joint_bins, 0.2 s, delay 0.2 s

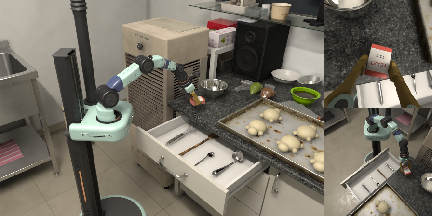R joints -40 54 63 -15 35 27, 458 297 868, 46 20 -87, 40 -92 0, 49. Torso joints 665. Camera 394 -1060 1593, -8 86 -50, 100 9 0

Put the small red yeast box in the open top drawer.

144 118 149 110 123 157 120 128
